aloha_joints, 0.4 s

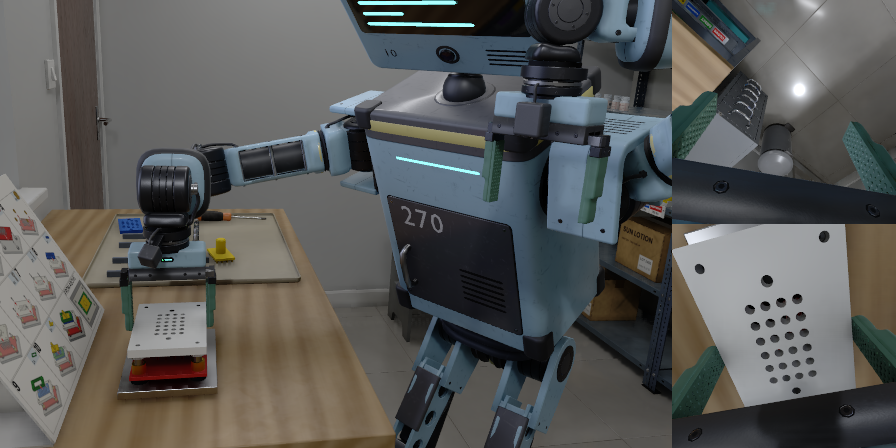R joints 98 36 -74 91 -101 98 -4, 538 -197 80, -1 0 -100, 84 -54 -1, 110. L joints 10 128 43 122 -45 89 -129, 331 277 338, 0 0 -100, 0 100 0, 110. Torso joints 442. Base. Camera 994 616 491, -68 -68 -26, -72 70 5
[0.179, 2.234, 0.745, 2.137, -0.789, 1.558, -2.254, 1.00, 1.710, 0.625, -1.292, 1.589, -1.768, 1.704, -0.077, 1.00, 0.442, 0.000, 0.000, 0.000]

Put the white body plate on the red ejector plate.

[0.180, 2.234, 0.746, 2.138, -0.788, 1.558, -2.254, 1.00, 1.708, 0.637, -1.290, 1.604, -1.766, 1.704, -0.074, 1.00, 0.442, 0.000, 0.000, 0.000]
